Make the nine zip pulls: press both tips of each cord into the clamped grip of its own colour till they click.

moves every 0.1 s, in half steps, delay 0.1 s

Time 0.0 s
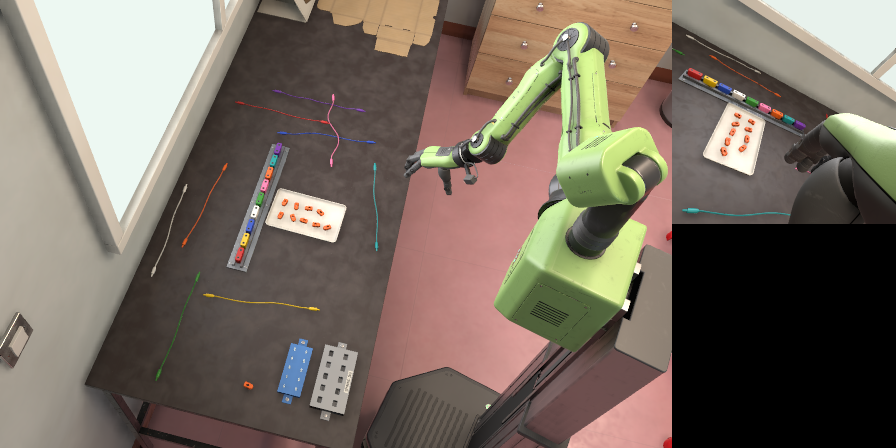C557 R585838502500600500412500547096t515488623i521606624m504606625r487607622e648734516

hold
Rm500498500
Ri498500500m500481499r500489501
Ri496500500m500456485r500458494
Ri495500500m502444462r502436467
Rm502457456r503448447
Ri498500500m502481467r502476456
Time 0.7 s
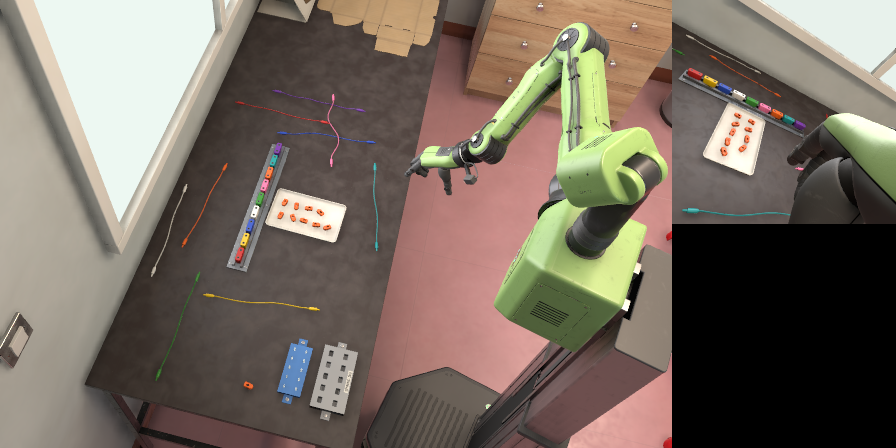C557 R585838502500600500412500547076t515488623i517605624m505554601r488552605e648734516

Rr501495477
Rm500499493r500499493
Rt500501500i499499500m500500496r500500495
R495502511498498502500t500509501i499491501
R489504529496494504500t500512501i500489501
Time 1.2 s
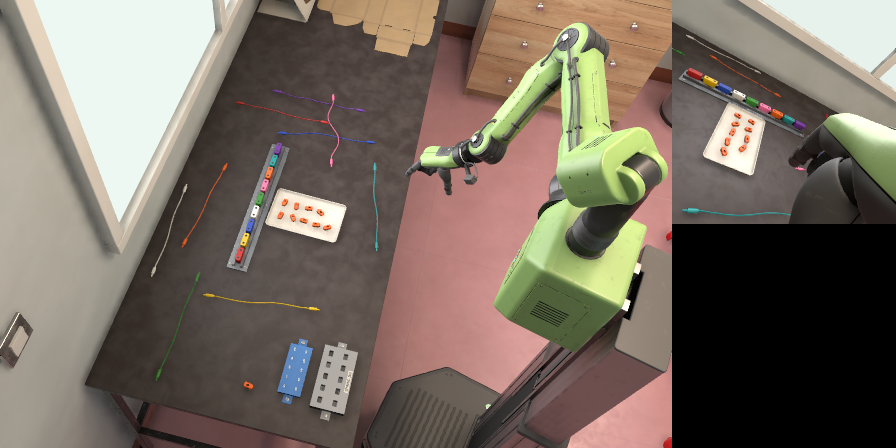C557 R585838502500600500412500547070t515489623i515604624m506544575r490540567e648734516

R483504548494492505500t500514500i500485497
R480504560493490507500t500512494i500487490
R481498568491488507500t500513487i501485483
R488492576489488507500t500512484i501489486
R494484579489486507500t501510487i502490492
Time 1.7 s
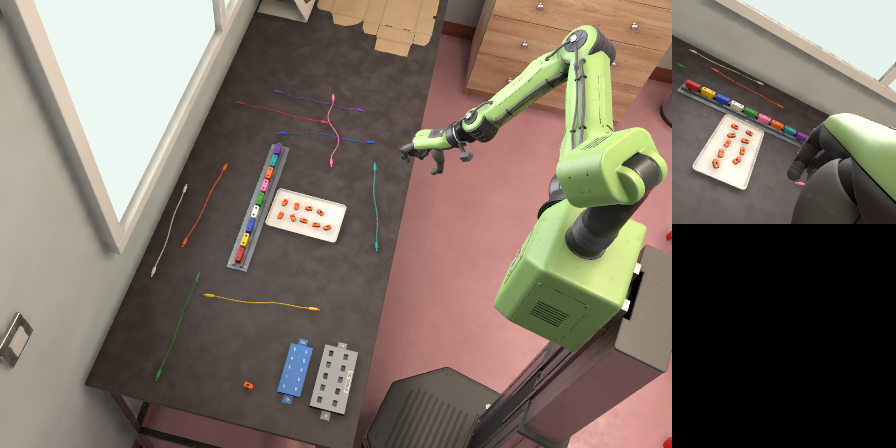C557 R581839517495600493408498539036t516510616i516580612m506544575r490540566e652735515

R500478578489486507500t501511494i500494499
R508470578489486507500t501510496i501493497m500500498r500500498
R516464579488486505500t500504499i500496500m500500499r500500499
R522454578490486505500t500501500
R528446576492488503500r500500501
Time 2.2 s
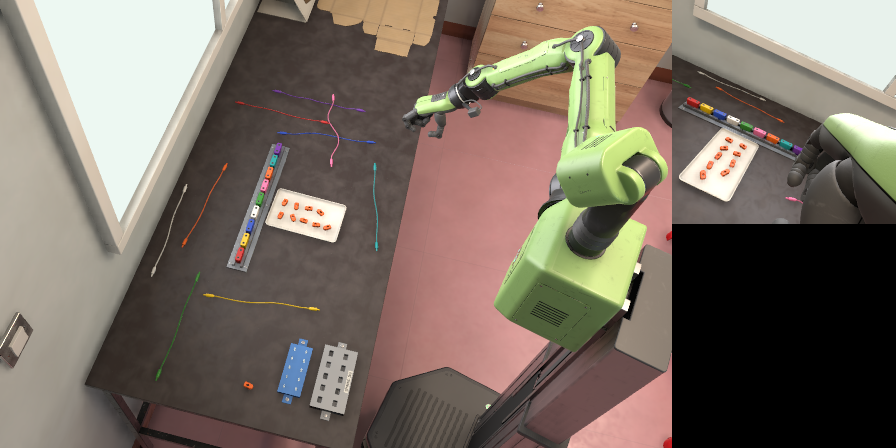C557 R583831538490598481404496527019t517523606i517570607m506544574r490540565e655735515

R534442573492488503500t500501500m500500501
R539436568494488503500t500507498i501492497m500499500r500500499
R543434562494490501500t502517494i503483492m500500497r500500497
R542436554496492498500t501500500i500501500m501500500r501500500
R539444542498494498500m500500501r500500501
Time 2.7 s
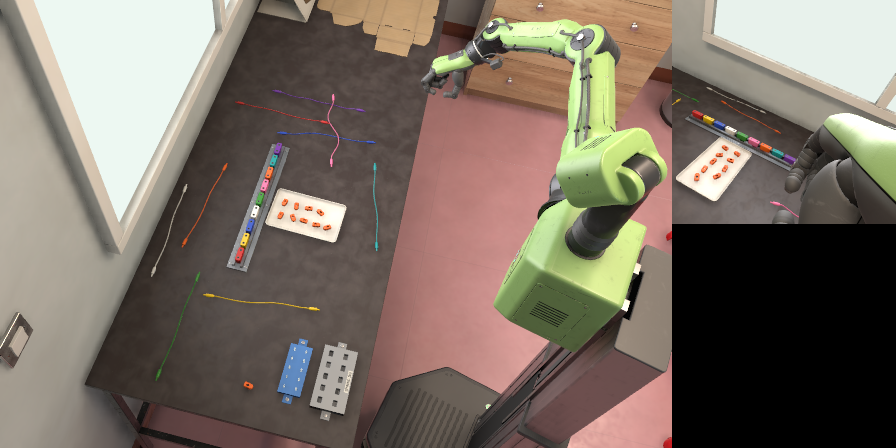C557 R593814557490596474402495517003t517533604i519559603m506543572r490540564e654734515

R532452533500494500500t499491503m500500502r500500502
R522468520
R509486507
hold
hold
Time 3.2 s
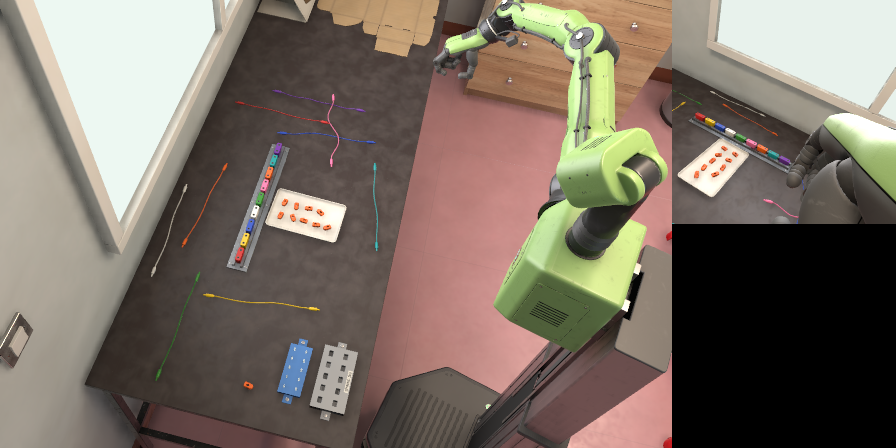C557 R599805563491596474401495514016t517525606i517569607m506543574r490540566e653733515

hold
hold
hold
B500500503
B500500509
B500500515
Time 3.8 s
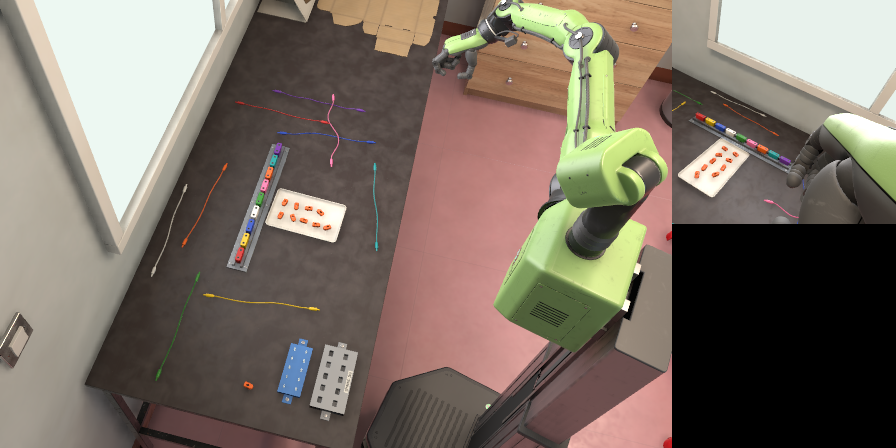C557 R598805563491596474401495513016t517525606i517569607m506543574r490540566e653733515

B500500521
B500500526
R498500498 B500500532
B500500537
B500500542
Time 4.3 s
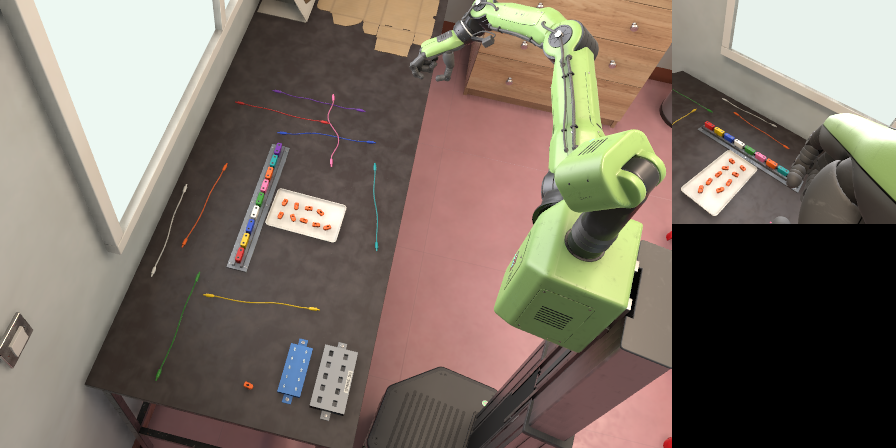C557 R581806559494596473400495504016t517525606i517569607m506543574r490540566e642733516

R498498498 B500500546
B500500551
B500500556
B500500560
R498500498 B500500564
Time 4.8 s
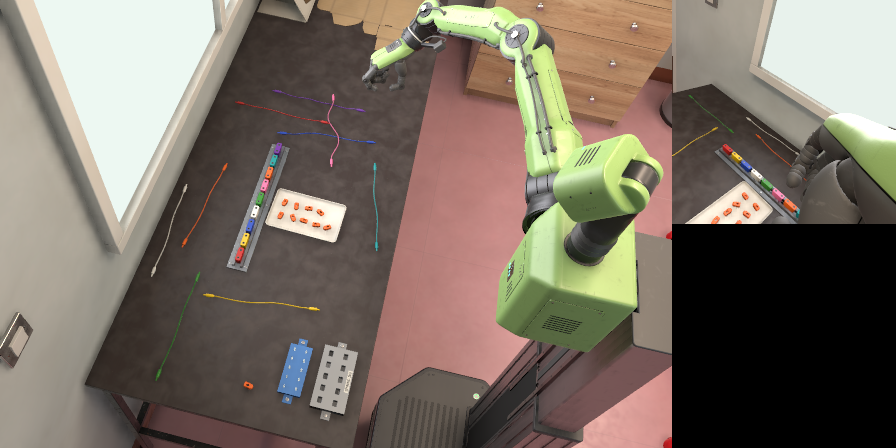C557 R550805546499596472401495485016t517525606i517569607m506543574r490540566e618733515

B500500568
B500500572
B500500575
B500500577
B500500579
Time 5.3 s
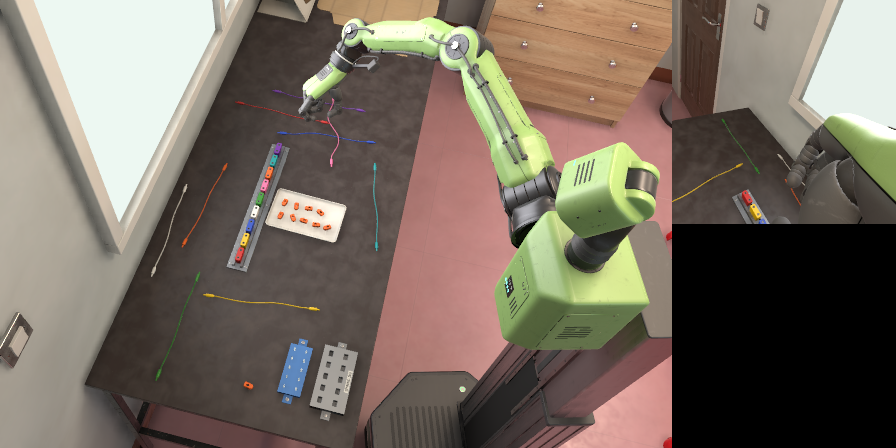C557 R510805518507596473409495459016t517525606i517569607m506543574r490540566e585733507

B500500582
B500500584
R500498496 B500500585
B500500586
B500500586
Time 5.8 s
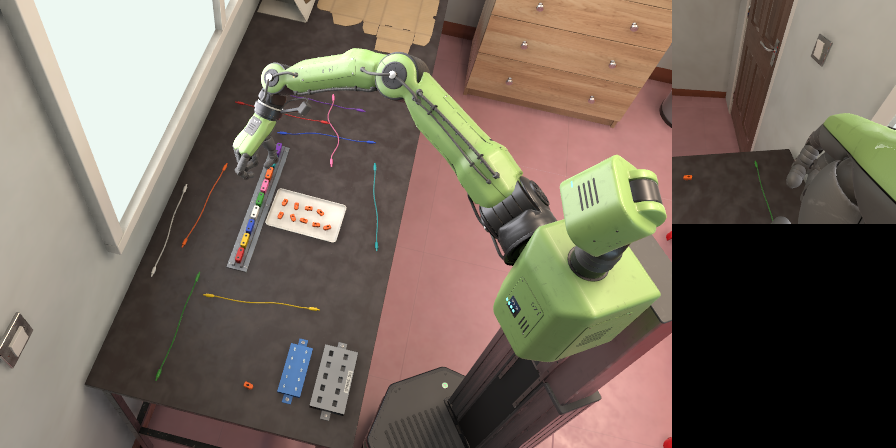C557 R476805473515596476426495433016t517525606i517569607m506543574r490540566e551733487

B500500586
R502500500 B500500586
B500500586
B500500585
B500500583
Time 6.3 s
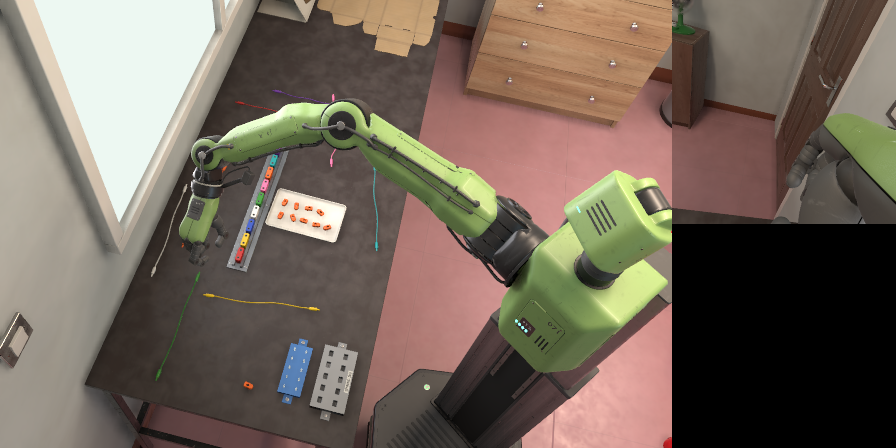C557 R457805418521596482451495413016t517525606i517569607m506543574r490540566e523733455

B500500581
B500500579
B500500577
B500500574
B500500570
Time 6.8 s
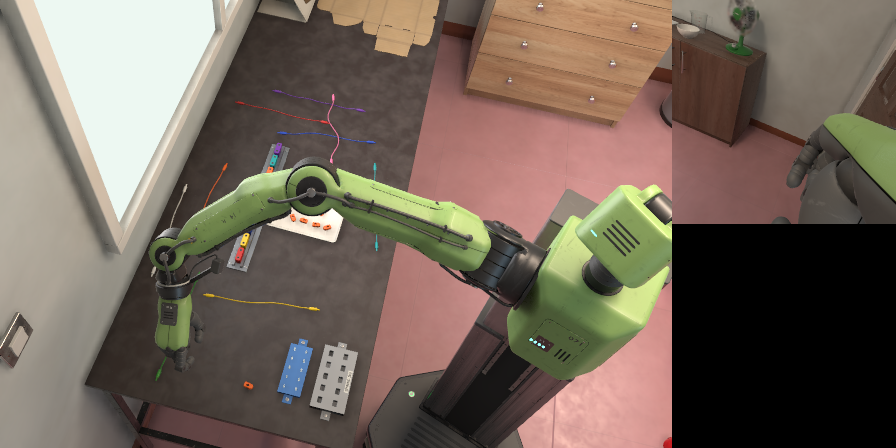C557 R455805364526596490479495402016t517525606i517569607m506543574r490540566e508733419

R500498502 B500500567
B500500563
B500500559
B500500554
B500500550
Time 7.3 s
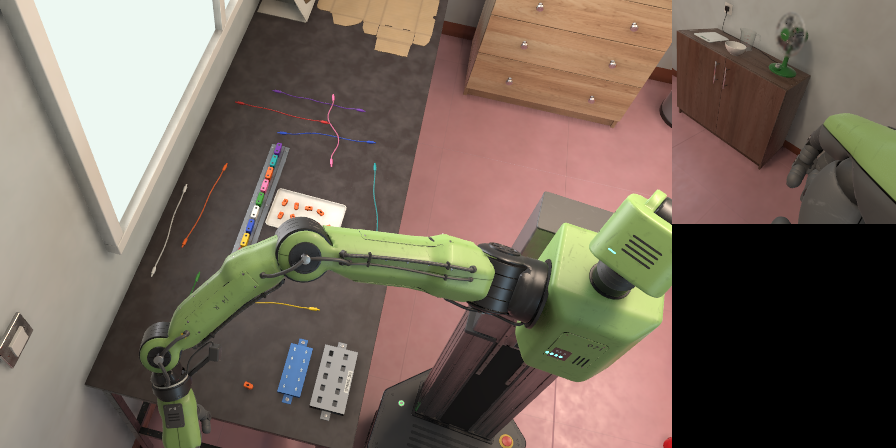C557 R466805322527596496503495400016t517525606i517569607m506543574r490540566e504733387

R500500502 B500500545
B500500540
B500500535
B500500530
B500500524
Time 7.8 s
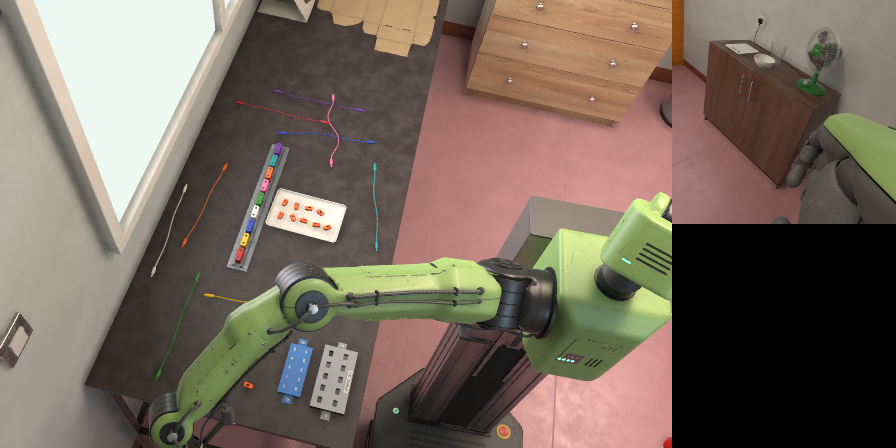C557 R478805297528596500519495402016t517525606i517569607m506543574r490540566e505733366

R500500502 B500500518
R498500504 B500500512
B500500507
B499500502
B496500499
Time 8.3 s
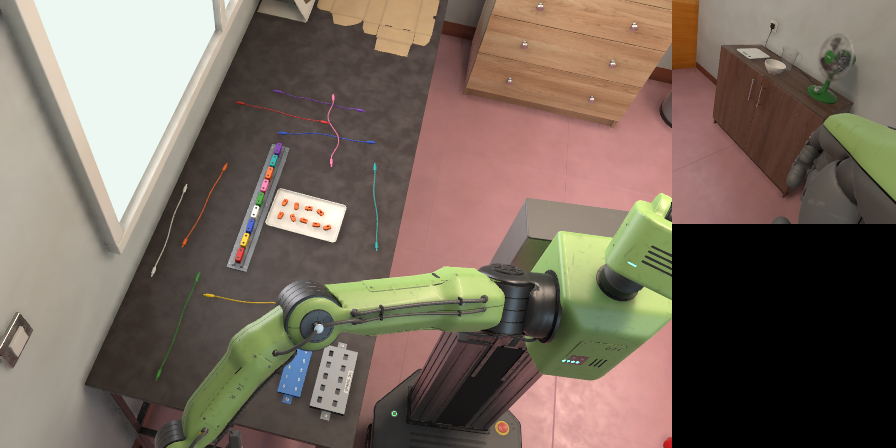C557 R482806290528596502524495403016t517525606i517569607m506543574r490540566e507733358

B491500497
B486500495
B481500493
B477500491
B472500490
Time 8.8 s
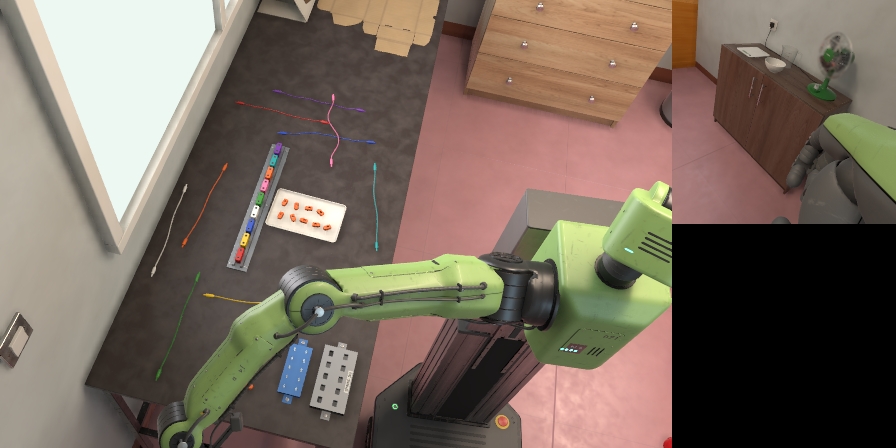C557 R481806299528596501522495403016t517525606i517569607m506543574r490540566e507733365

B467500489
B462501488
B458501486
B455501486
B451501485
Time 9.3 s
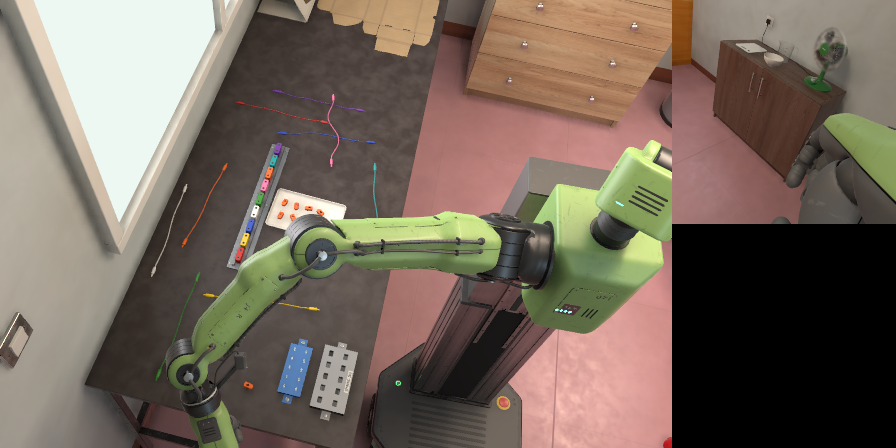C557 R480806326528596500518495402016t517525606i517569607m506543574r490540566e509733389

B447501483
B443501483
B441501482
R502498502 B437501480
R500498502 B435501479
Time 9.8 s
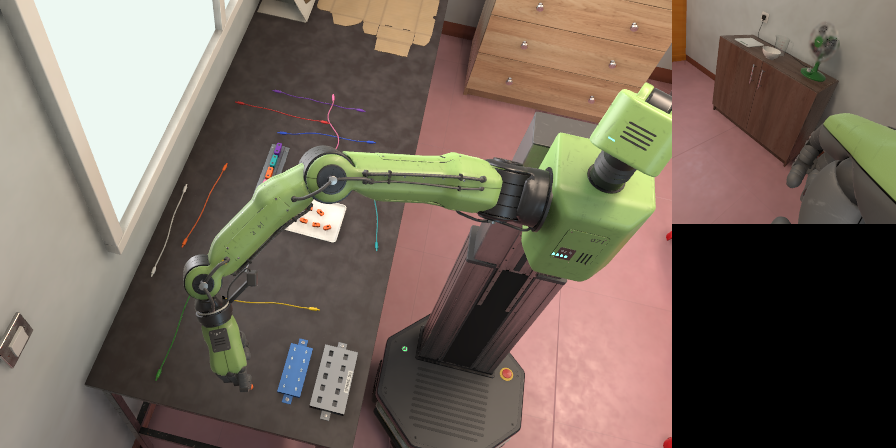C557 R481806366528596498511495401016t517525606i517569607m506543574r490540566e513733426

B432501478
B431502477
B429502476
B427502477
B426502478
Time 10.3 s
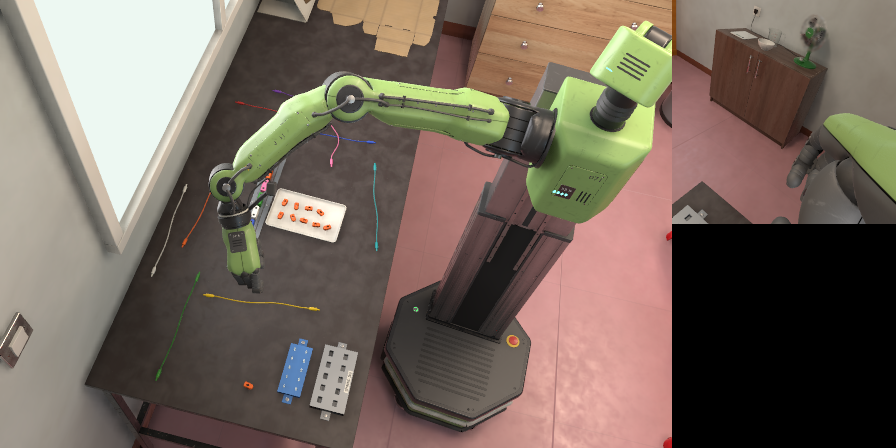C557 R485806417527596496502495400016t517525606i517569607m506543574r490540566e523733473

B425502477
B425502477
B425502477
B425502477
B425502477
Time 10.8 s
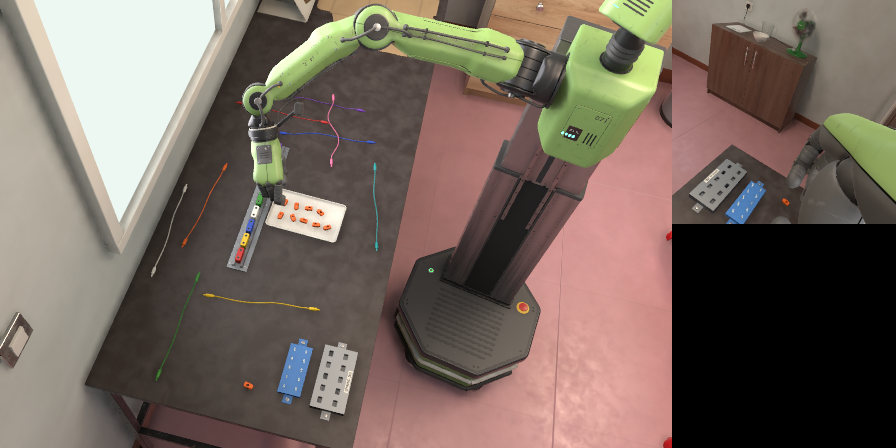C557 R495806470527596493493495400016t517525606i517569607m506543574r490540566e537733523

B427502477
B428502477
B430501478
R502500498 B431501479
B433501478
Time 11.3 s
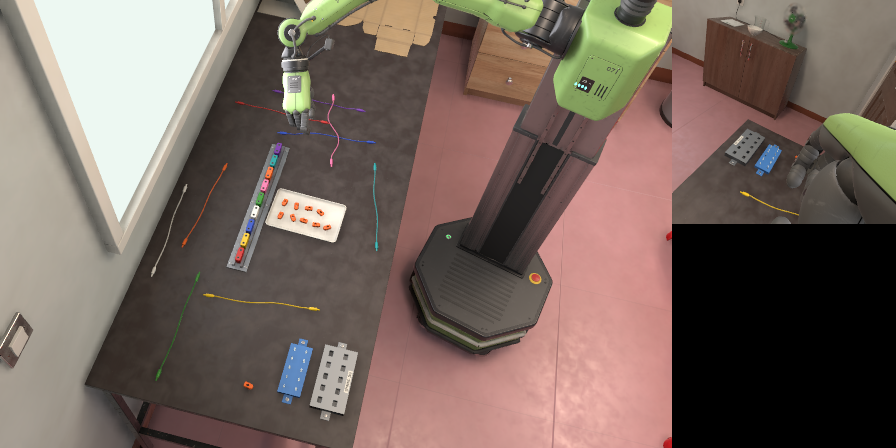C557 R509805521526596491485495401016t517525606i517569607m506543574r490540566e556733570

B435502478
B438501480
B442501483
B445501483
R499500494 B448501482
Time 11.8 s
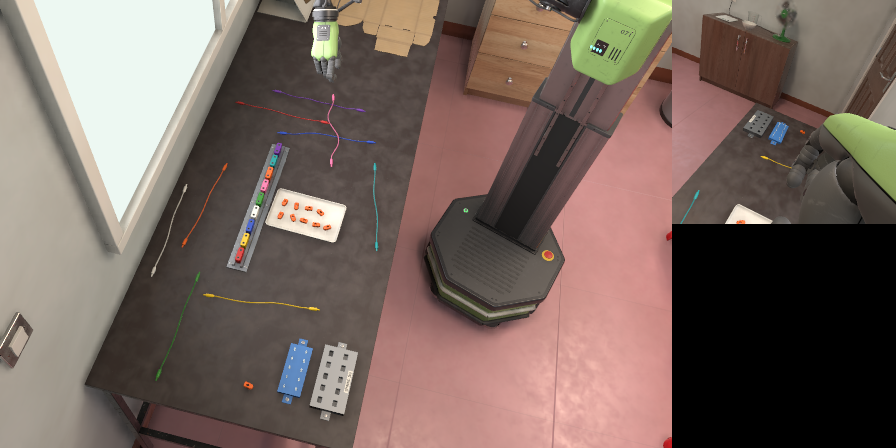C557 R525805564525596489477494403016t517525606i517569607m506543574r490540566e576733609

B452501485
B456501486
B460501488
B464501489
B468501491
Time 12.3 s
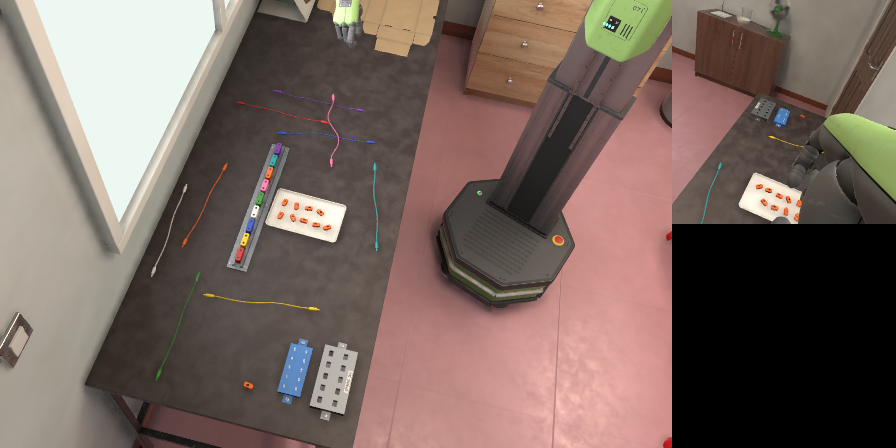C557 R538805594525596487472495404016t517525606i517569607m506543574r490540566e592733638

B473500493
B478500495
B483500494
B488500494
B493500496
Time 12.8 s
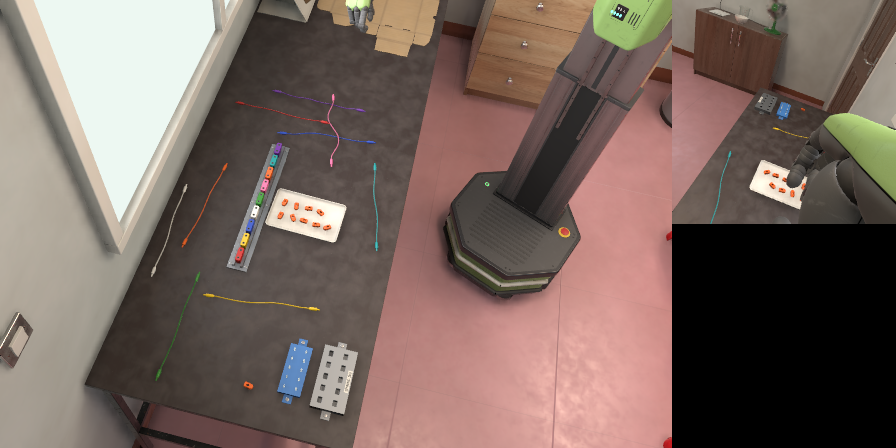C557 R545805608524596487469495405016t517525606i517569607m506543574r490540566e602733652

hold
hold
B500500500
R500502498
R502506502e500506500
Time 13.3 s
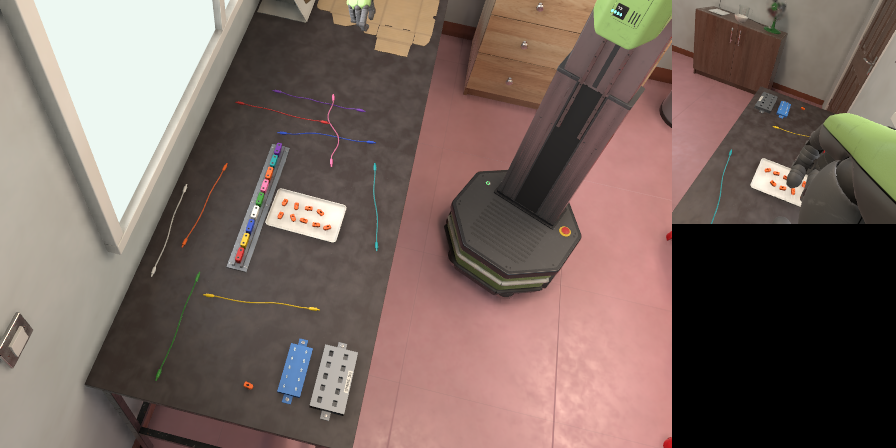C557 R546806609524596487469495405016t517525606i517569607m506543574r490540566e603733654

R502512502e500514500
R500520500e500522500
R498526498e500528500
R498532498e500534500
R500538500e500538500
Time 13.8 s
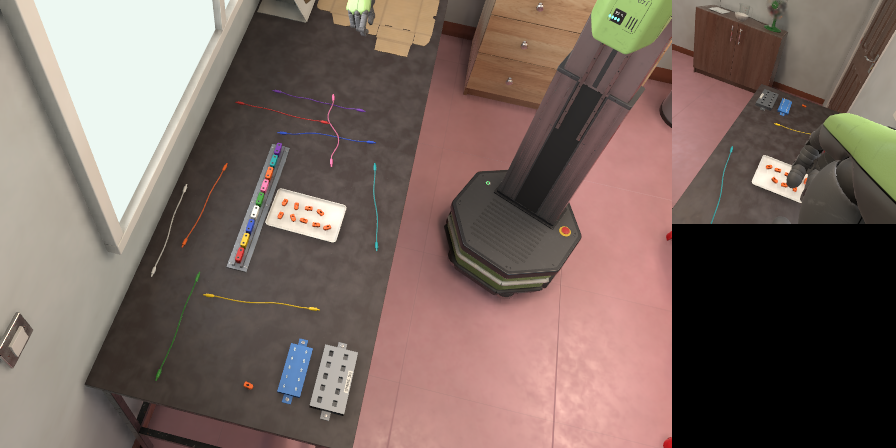C557 R546811609524596487469495405016t517525606i517569607m506543574r490540566e603737654

R502542500e500542500
R502548500e500544502
R500556500e500548502
R498552500e500546502
R498546498e500544500
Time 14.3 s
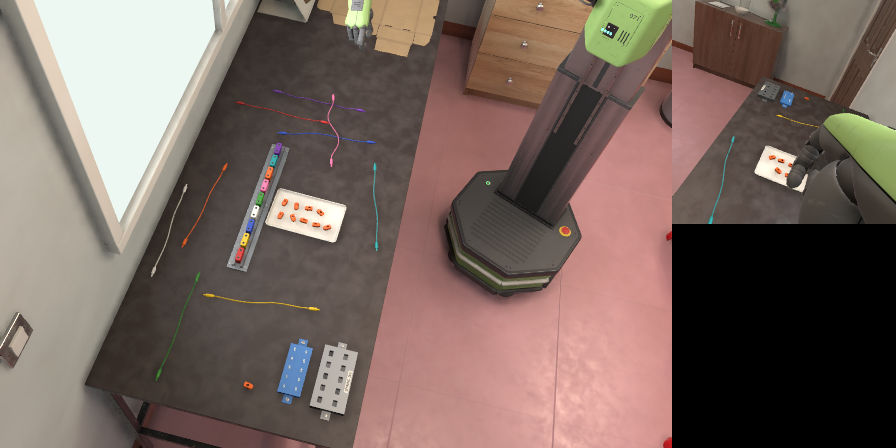C557 R546824610524596487469495405016t517525606i517569607m506543574r490540566e603749654

R500544498e500544500
R500544498e500544500
R500546500e500544500
R498546500e500544500
R498544500e500544500
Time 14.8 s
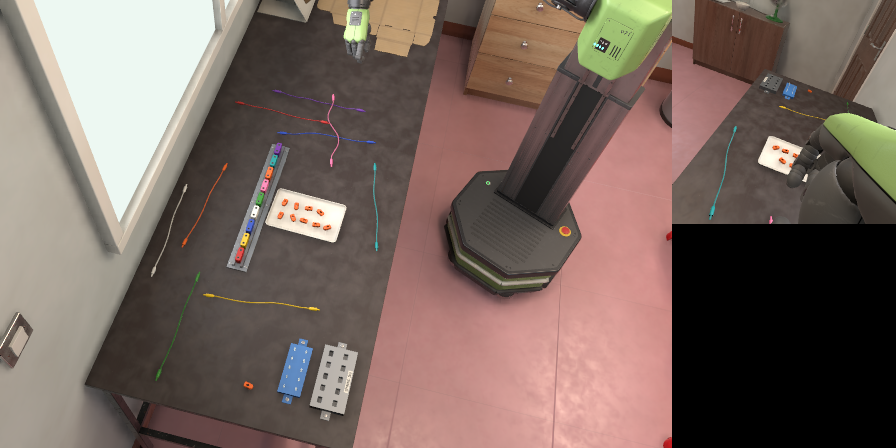C557 R546837609524596487469495405016t517525606i517569607m506543574r490540566e603762654

R500544498e500544500
R500546498e500544500
R500546500e500544500
R498546500e500546500
R498544500e500544500
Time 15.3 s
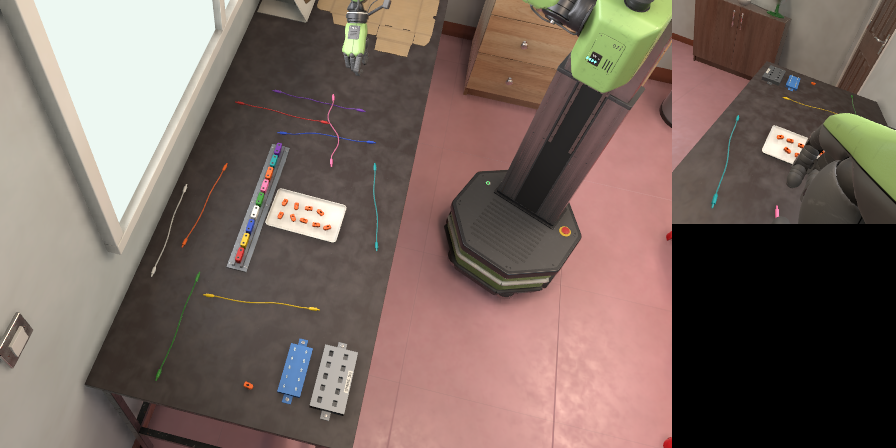C557 R546849610524596487469495405016t517525606i517569607m506543574r490540566e603774654

R500544498e500544500
R500546498e500544500
R500548498e500544500
R500548500e500546502
R498546500e500546502
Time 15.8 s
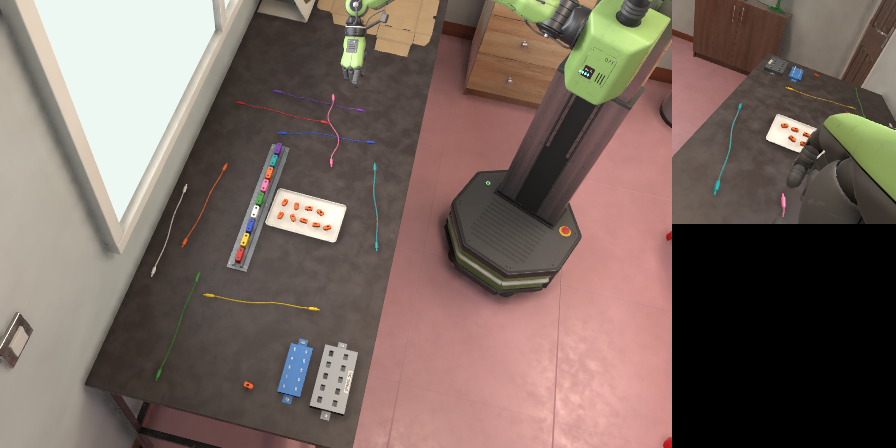C557 R546862609524596487469495405016t517525606i517569607m506543574r490540566e603786654

R498546500e500544500
R498546500e500544500
R500544498e500544500
R500544498e500544500
R500546498e500544500
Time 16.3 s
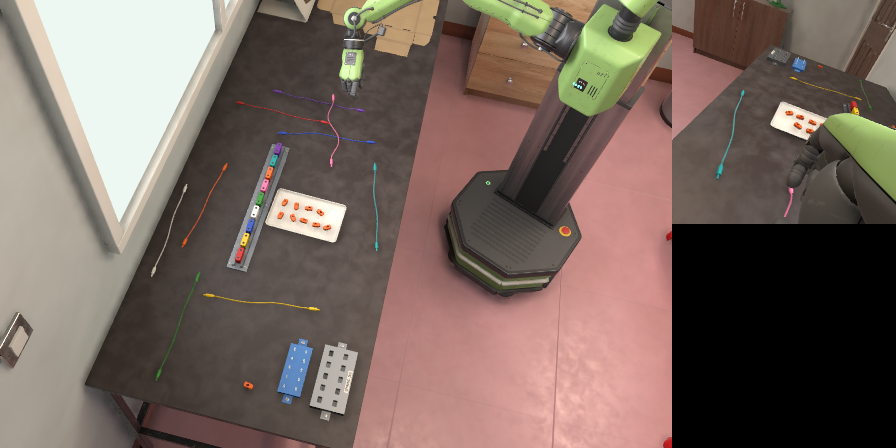C557 R546874609524596487469495405016t517525606i517569607m506543574r490540566e603799654

R498544500e500544500
R498544500e500544500
R500544500e500544500
R500546500e500544500
R498546500e500544500
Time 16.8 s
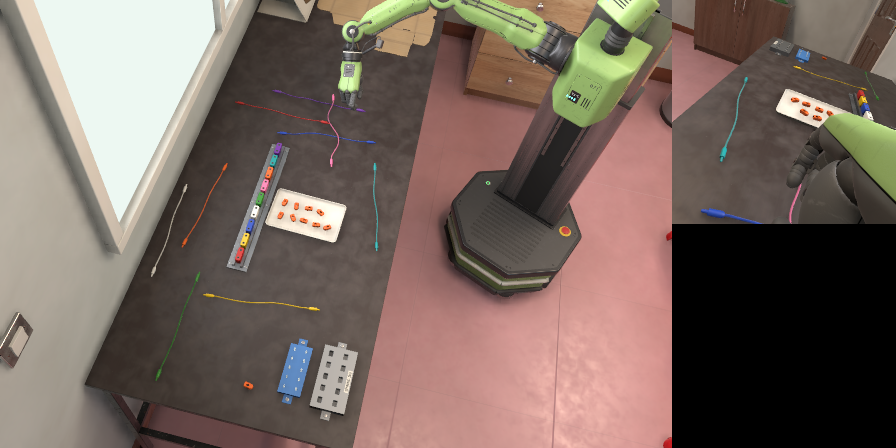C557 R546886609524596487469495405016t517525606i517569607m506543574r490540566e603811654

R498548500e500544500
R500546498e500544500
R500544498e500544500
R500538498e500542500
R500532500e500540498
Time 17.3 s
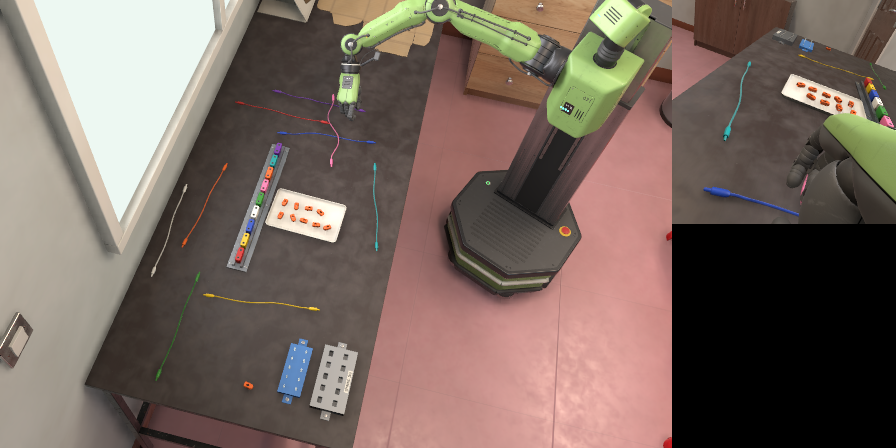C557 R546899609524596487469495405016t517525606i517569607m506543574r490540566e603824654

R500526500e500532500
R500520500e500522500
R500514500e500516500
R500508500
hold
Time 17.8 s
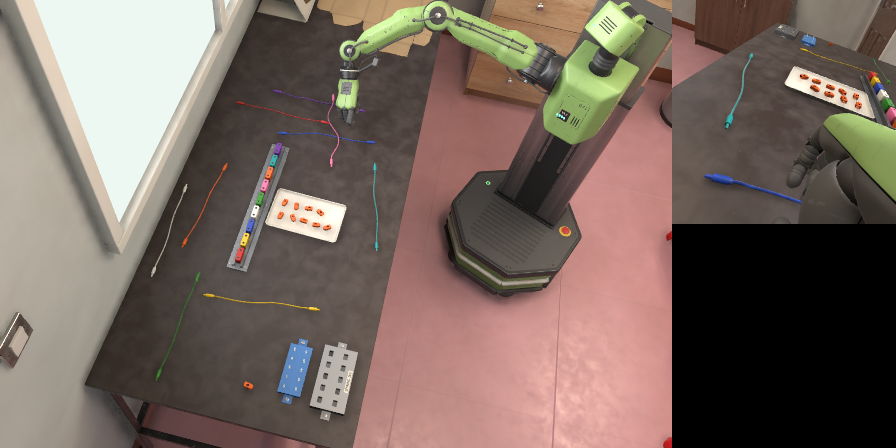C557 R546904609524596487469495405016t517525606i517569607m506543574r490540566e603832654

hold
R502502500
hold
hold
R504504516500498498500
R506510538502496496500
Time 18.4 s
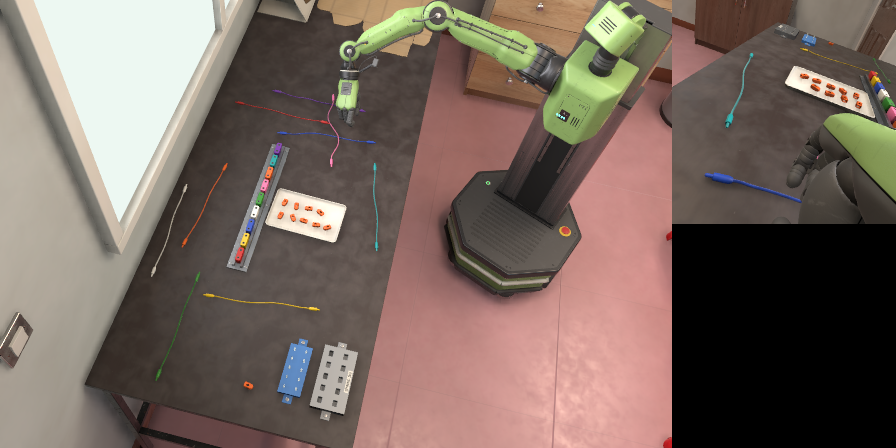C557 R546904610524596487469495405016t517525606i517569607m506543574r490540566e603832654

R510516559503494494500
R516520573503492492500
R518522577503492492500
R517518569503494494500
R513522547504496498500
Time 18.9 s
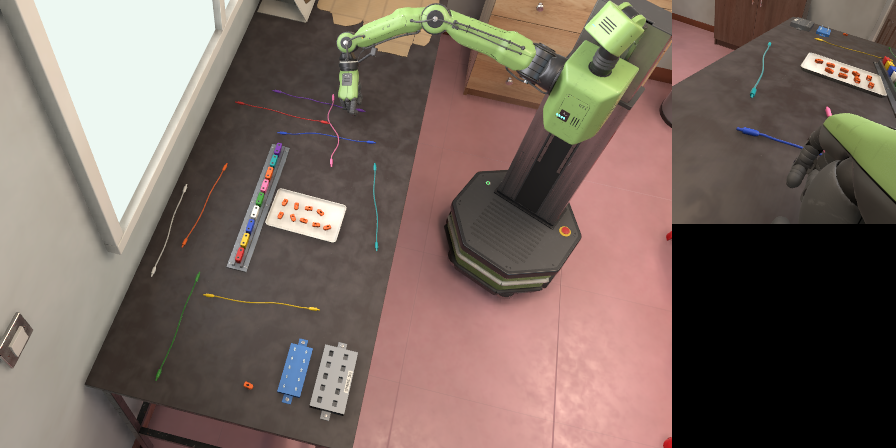C557 R550909627531595490475499403016t517525606i517569607m506543574r490540566e603837658

R508530519504498504500
R502526502
R502512498
R500504500
R500500500
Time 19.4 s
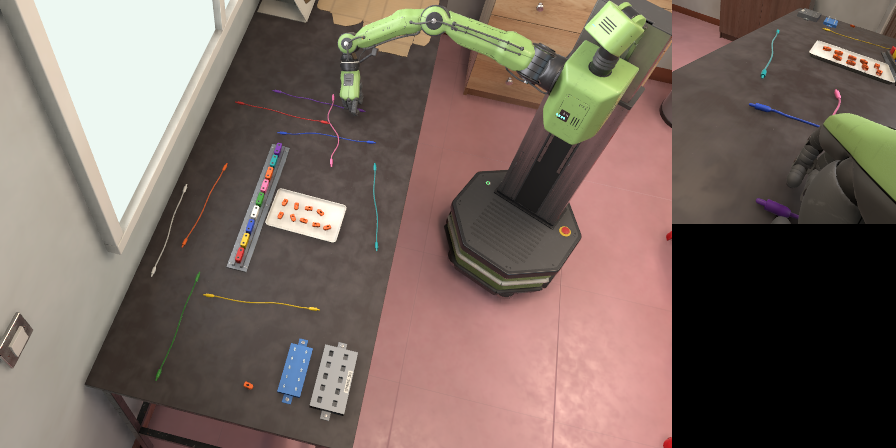C557 R551915631530595493476500403016t517525606i517569607m506543574r490540566e604840659

hold
R500502498500500502500
R500508500
R500510500500500502500
R500508500500500502500
R500506500500500502500
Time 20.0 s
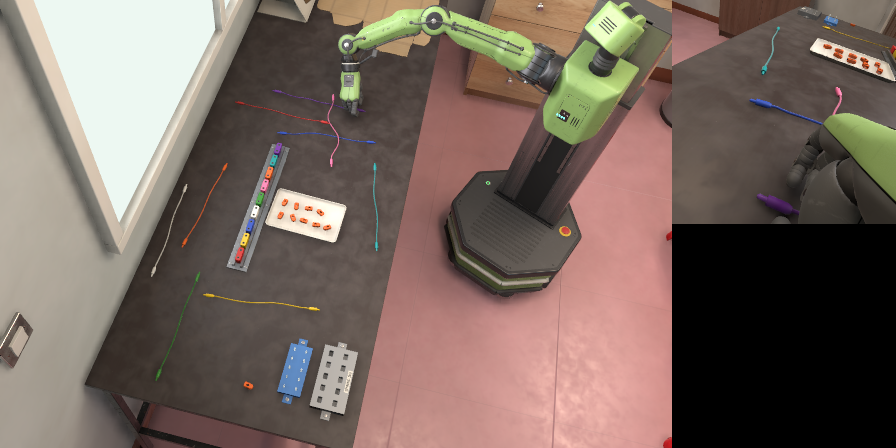C557 R551916631529596493476500403016t517525606i517569607m506543574r490540566e604840660

R500506500500500502500
R500508500500500502500
R500508500500500502500
R500506500500500502500
R500506500500500502500
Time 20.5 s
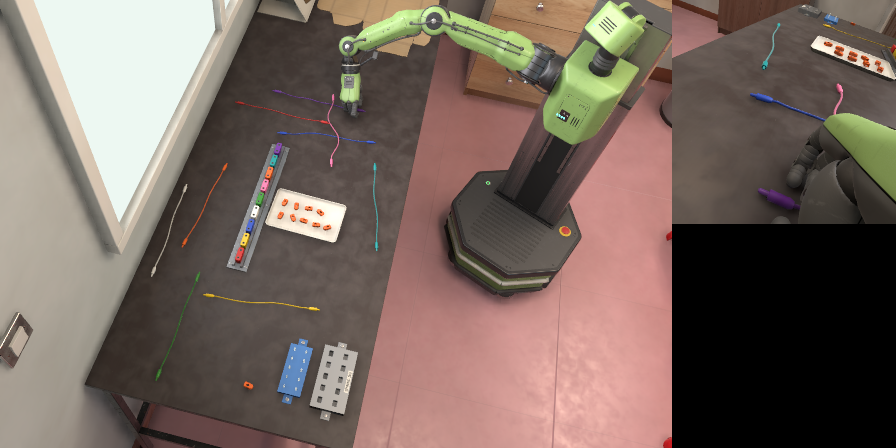C557 R551918632527596493476500403016t517525606i517569607m506543574r490540566e604841660

R502510500500500502500
R502512500
R500502500
hold
Rt499500502
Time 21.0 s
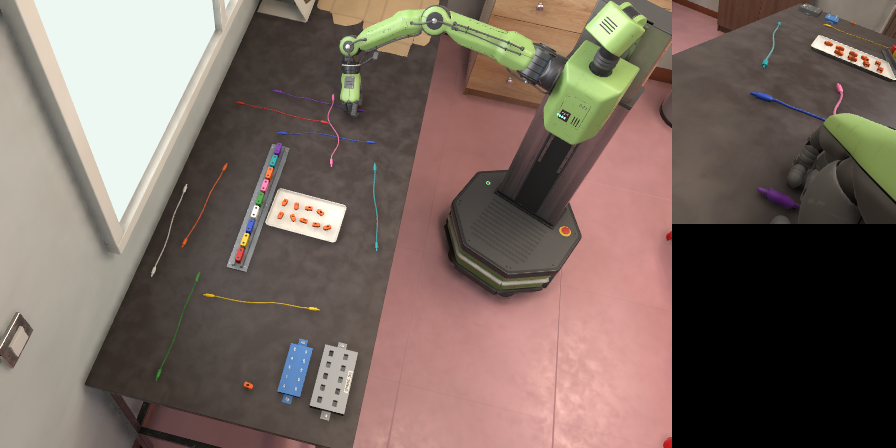C557 R550918632526596494476500403016t518525606i517569607m506543574r490540566e604841660

Ri500500501
hold
hold
R504506498t500502500
R506508497t500506498i501494498m500500499r500500499
Rt501512496i502489495m500500497r500500497
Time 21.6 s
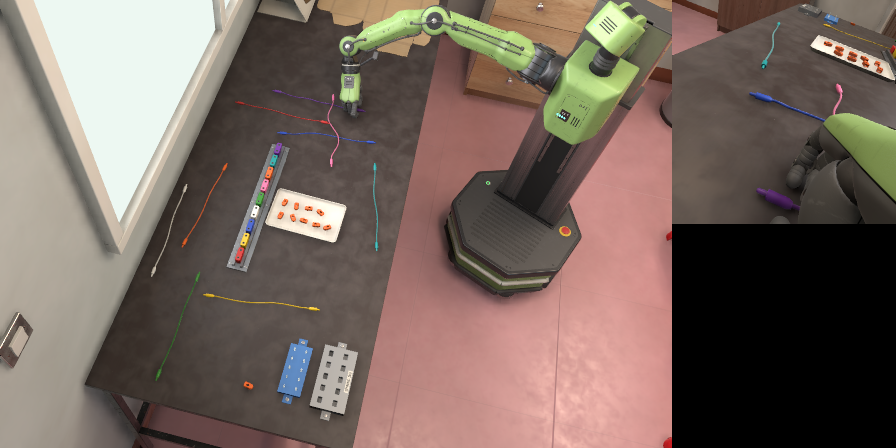C557 R550918631526596494476500403016t517525606i517569608m506543574r490540566e604841660

R504506500498500498500t501515495i502486494
Rt501512496i502489495m500500497r500500497
R500502500t501508498i501493498m500500497r500500497
Rt500507498i501494499m500500497
Rt500508497i501493498m500500497r500500497
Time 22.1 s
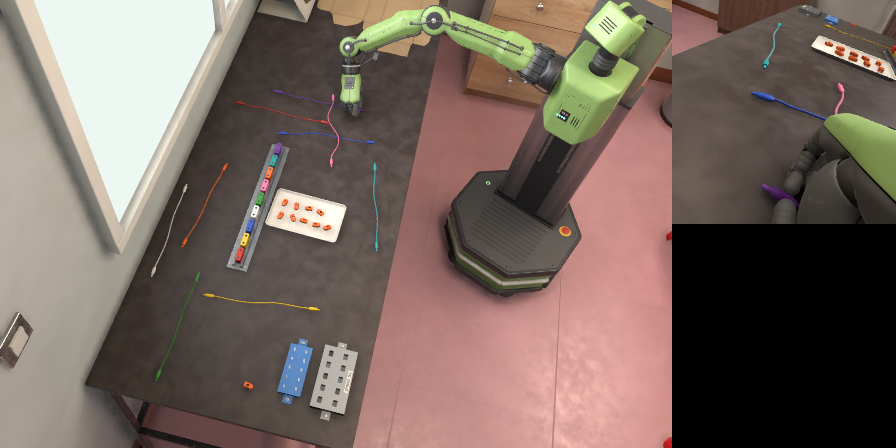C557 R551919631526596493476499403000t519537603i519557604m506543569r490540561e604841660

R500500500t500510496i501491497m500500497r500501497
R498488500500500496500t501511495i502490496m500500497
R496472500499500494500i502489496m500500497r500501497
R496456498496496496500t500508496i501492497m500500497
R496444496492490499500t500504498i499496498m500501498r500501498
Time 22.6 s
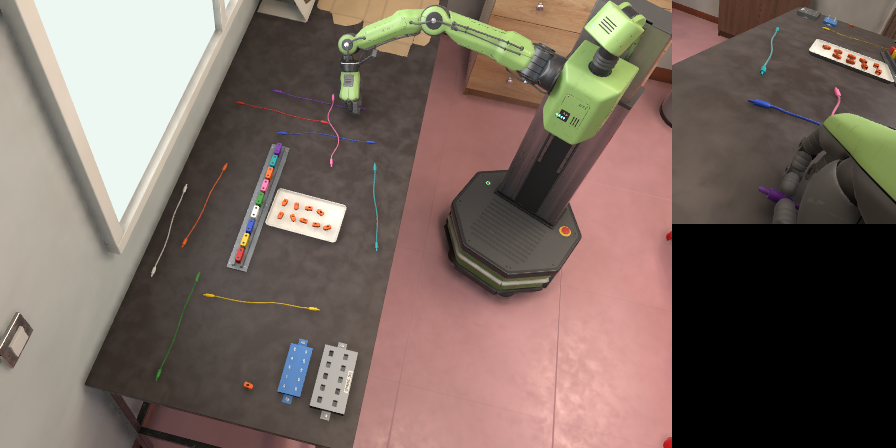C557 R550915631529595492476499403000t518538605i520556606m506543565r490542557e604840660

R493430495486484505500
R491416493483478512500m500501499r500502499
R491406491482476516500i501495497
R491400491482476518500t501506497i502494496
R491398489482478522500t501507496i502492495
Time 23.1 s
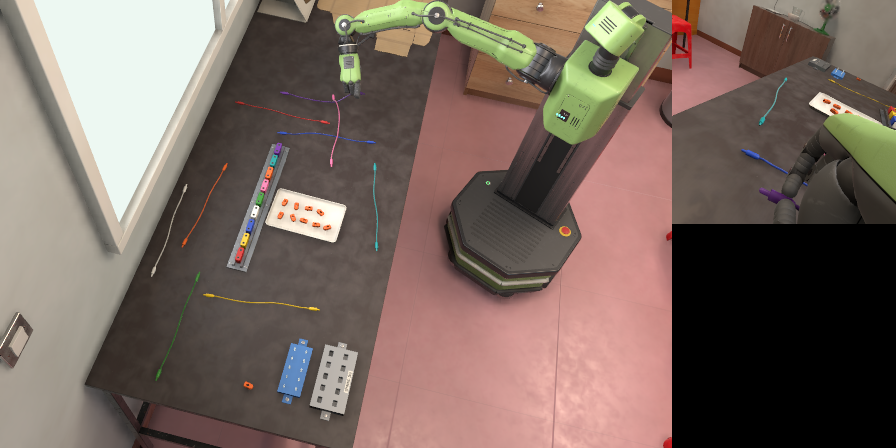C557 R547893629522596484494484401000t518538605i519557607m506545563r490544555e604836659

R491398487482478524500t501509495i502491495
R491400487483480526500t501510494i501490494
R490402485485482528500t501512493i501489493
R492404483485484530500t501510495i501490494
R496406480485484530500t501505497i501494497
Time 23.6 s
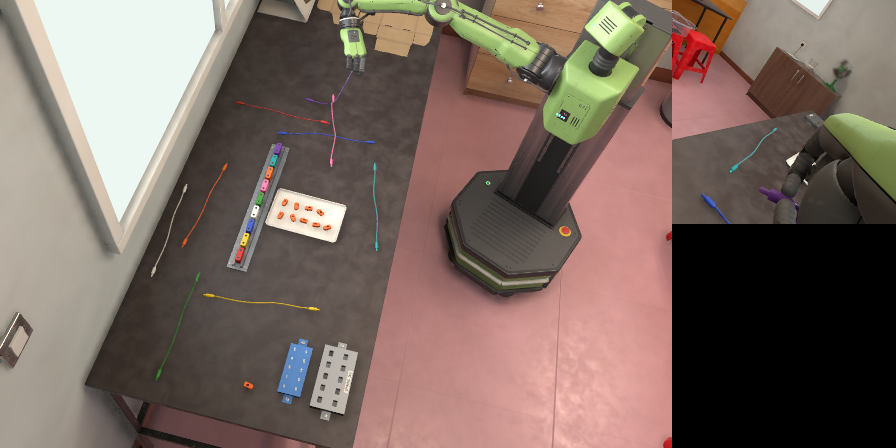C557 R544866625502596471519471406000t518538605i520556606m506545563r490544555e605828657

R502412478485482528500t500503498i499496497
R509420473487480528500
R521432466486476524500t501504498
R532442460484474520500t501506498i501495498
R542456457484470516500
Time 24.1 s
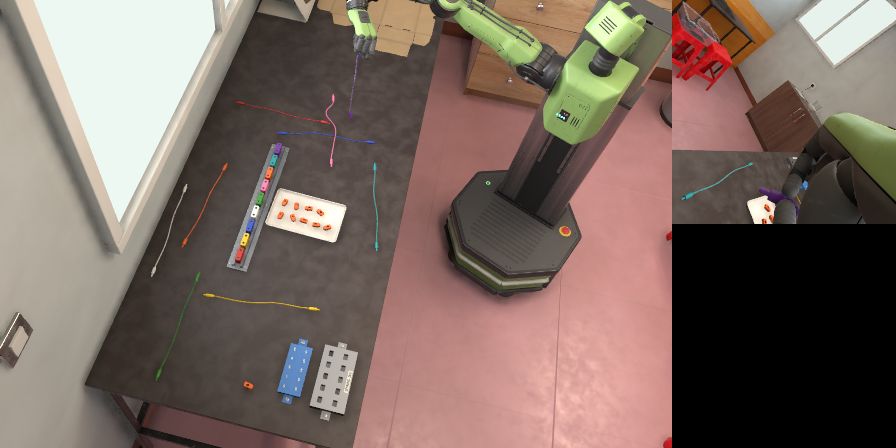C557 R546844617486589457544467416000t518537605i519556606m506545562r490544555e608818657

R550466457485468512500
R556474454487468509500
R559478452487468509500
R562480453487470509500
R560482458489472509500i501494496
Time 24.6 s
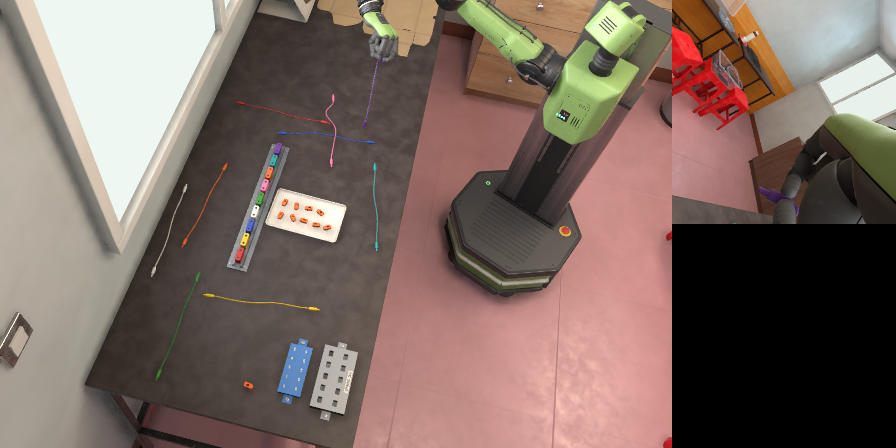C557 R560835604491581442569464438000t518538606i519556607m506545562r490544555e612814661

R553488464491476507500t501507496i501492495
R543492473493480507500t501506497i501493496
R527496485t501505498i501494497
hold
hold
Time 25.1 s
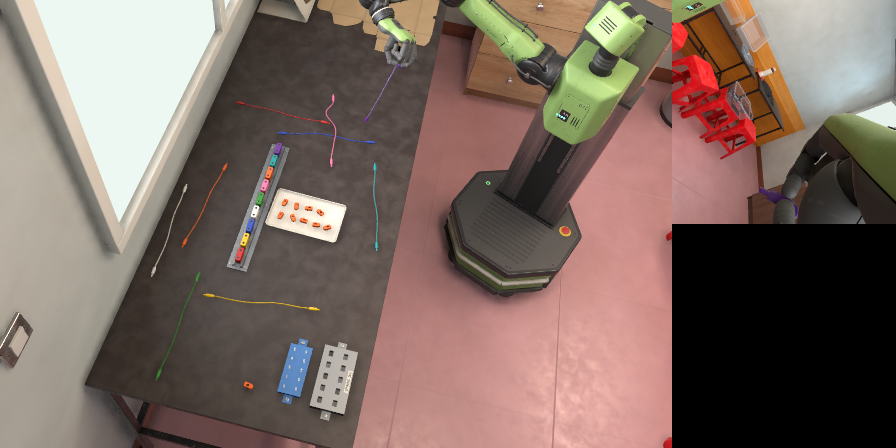C557 R571832597496577437581465453000t518538606i519556607m506545562r490544555e614812664

R500500500498500500500
hold
hold
hold
B507500502
